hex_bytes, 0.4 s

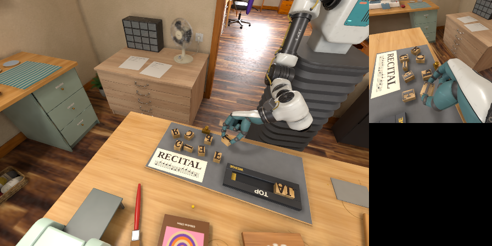R 172 478 413, -43 83 -36, -58 5 81, 16, tips 15 25 124, 15 68 125, 6 43 65, -10 41 58, -21 40 52. Base. Camera 559, 2 70 71, 100 -2 0

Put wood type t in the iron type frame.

80566D820B457B8390FC980080080080080080080080D7F9800800800800800800800800800
